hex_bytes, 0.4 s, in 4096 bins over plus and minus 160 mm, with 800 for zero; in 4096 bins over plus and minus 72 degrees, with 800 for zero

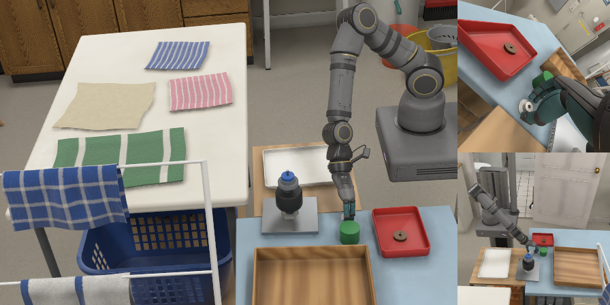R 202 1203 1318, 0 100 0, 0 0 -100, 29, tips 13 19 104, 17 60 105, 4 61 105. Base. Camera 1221, -6 59 80, 100 10 0

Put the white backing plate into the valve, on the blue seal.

7F87FE806800800800B3E7F77EC8087FF7F58078007E1804800800800
